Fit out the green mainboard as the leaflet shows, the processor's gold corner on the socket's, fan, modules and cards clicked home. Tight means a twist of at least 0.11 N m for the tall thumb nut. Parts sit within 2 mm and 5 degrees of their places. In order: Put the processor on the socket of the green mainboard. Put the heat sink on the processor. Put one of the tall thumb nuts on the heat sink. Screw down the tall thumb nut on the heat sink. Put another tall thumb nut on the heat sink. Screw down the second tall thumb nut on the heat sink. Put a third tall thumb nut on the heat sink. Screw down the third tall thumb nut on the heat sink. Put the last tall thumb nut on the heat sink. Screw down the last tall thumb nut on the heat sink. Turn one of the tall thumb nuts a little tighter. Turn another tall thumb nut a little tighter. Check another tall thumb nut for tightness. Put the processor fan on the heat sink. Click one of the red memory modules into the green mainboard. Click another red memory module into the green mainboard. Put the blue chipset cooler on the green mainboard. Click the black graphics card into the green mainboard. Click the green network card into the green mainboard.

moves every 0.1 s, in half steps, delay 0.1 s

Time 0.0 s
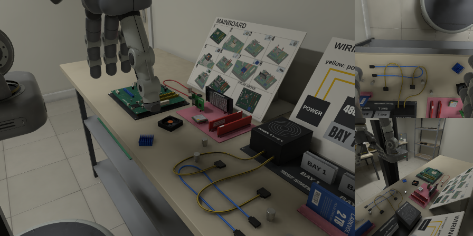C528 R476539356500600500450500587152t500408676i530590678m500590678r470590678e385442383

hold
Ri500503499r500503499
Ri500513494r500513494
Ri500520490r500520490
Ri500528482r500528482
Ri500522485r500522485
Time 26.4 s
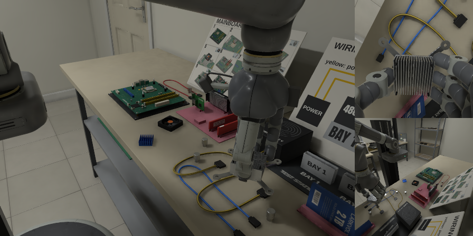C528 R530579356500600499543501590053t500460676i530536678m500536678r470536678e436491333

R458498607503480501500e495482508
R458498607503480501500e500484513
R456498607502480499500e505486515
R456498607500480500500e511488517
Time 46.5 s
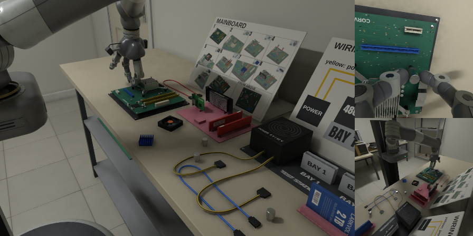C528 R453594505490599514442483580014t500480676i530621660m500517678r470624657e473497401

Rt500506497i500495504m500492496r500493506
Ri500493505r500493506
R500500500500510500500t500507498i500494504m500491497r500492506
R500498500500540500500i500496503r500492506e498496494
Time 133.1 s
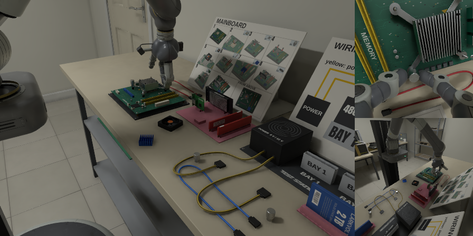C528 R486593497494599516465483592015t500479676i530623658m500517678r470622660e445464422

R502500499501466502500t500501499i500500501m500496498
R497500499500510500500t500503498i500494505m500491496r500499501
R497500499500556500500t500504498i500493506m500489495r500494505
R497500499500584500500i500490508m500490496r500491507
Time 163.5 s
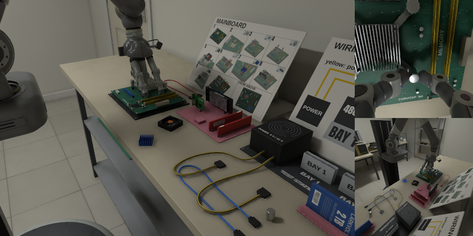C528 R465593484508599485544483412012t500480676i530605671m500516678r470608670e408455447

R499500498500412500500t500497500m500503500
R499500496500392500500t500496500m500504500
R499500496500392500500
R497500499500398500500t500498500i500503498m500503500r500503498
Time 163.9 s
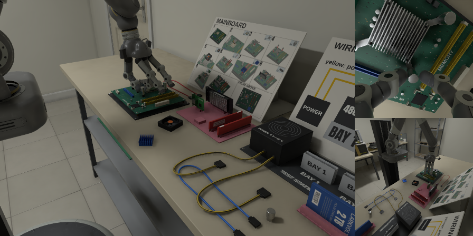C528 R465594484516598493589483457019t500477676i530608669m500519678r470609669e409452442

R499498498500404500500i500509494r500509493
R501498496500412500500t500506500i500516488m500495500r500515488
R501500496501418502500
R499500498501422502500
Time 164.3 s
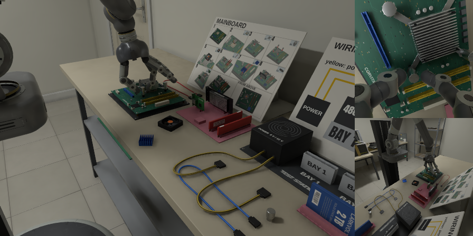C528 R465593484517598505595482528018t500478676i530619661m500519678r470619662e411450434

R501500497501446502500t500502499i500503498m500497499
R502500499500478500500t500504498i500497503m500493497r500497503
R499500503500522500500t500506497i500493506m500489495r500493506
R499500503501562502500i500493506m500490496
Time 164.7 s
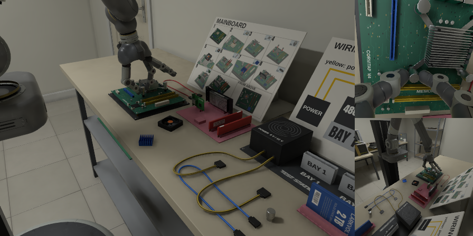C528 R465594484515598509582483555012t500481676i530623658m500516678r470623658e415449428

R499500503502580499500t500506498i500492506r500492506
R499498503499586498500t500506498i500492506r500492506
R499498503500590500500i500492506r500492506
R501498504500598500500i500492505r500492505
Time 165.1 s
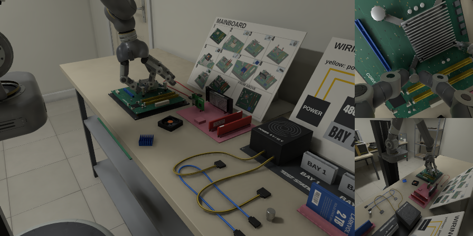C528 R465594484517599500599483497011t500481675i530614666m500516678r470613666e411450435

R501498504499606498500i500492505r500492505
R501500504499610498500i500492505r500493504e495518540
R503498503500608500500t500506498i500493504m500492497r500493504
R504498501500578500500t500502499i500499501m500496499r500499501
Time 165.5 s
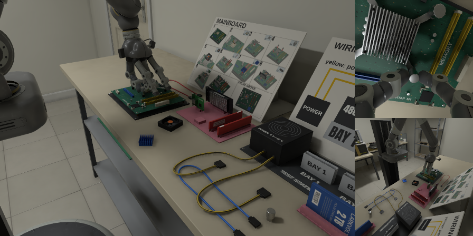C528 R465594484511599487565483426011t500481676i530605672m500516678r470605672e408453444

R503498501499534498500t500499500i500504497m500501500r500504498
R502498499499476498500t500498500m500502500
R501500497500422500500t500497500m500503500
R499500496500396500500t500497500m500503500
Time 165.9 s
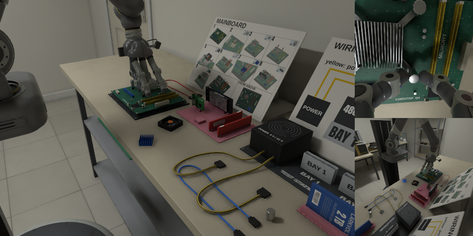C528 R465593485511598487560483422015t500479676i530606670m500517678r470607671e408455447

R497500497500390500500
R497500497500396500500
R499500498500406500500i500507496m500502500r500507495
R501498497500412500500t500505500i500517487m500495500r500518486
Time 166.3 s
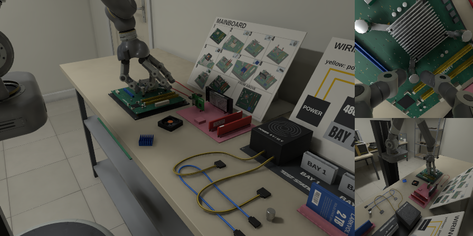C528 R465594484517598499598482491020t500477676i530608669m500520678r470607670e410451438

R501498496500416500500i500516488m500495500
R501500497501418502500
R501500497501440502500t500501499i500504497m500498499r500503497
R502500499501472502500t500503498i500497503m500494497r500498502
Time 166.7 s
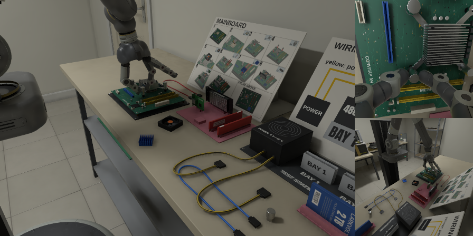C528 R465593484515598509584483551013t500480676i530624657m500517678r470624657e414449430

R498500501500514500500t500505498i500493506m500491496r500493506
R498500501500554500500i500493506r500493506
R499500503500576500500t500506498i500492506m500491497r500492506
R499500503500586500500i500492506r500492506
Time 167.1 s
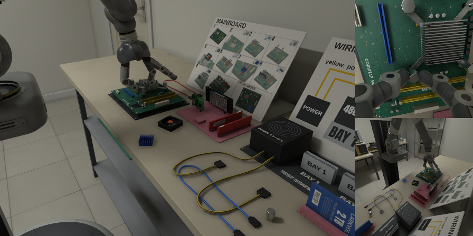C528 R465594484516599506593483533012t500481675i530618662m500516677r470618663e413449431

R499498503500592500500i500492506r500492506
R501498502500596500500i500492505r500492505
R501500504499604498500i500492505r500492505
R501500504499608498500i500492505r500493504
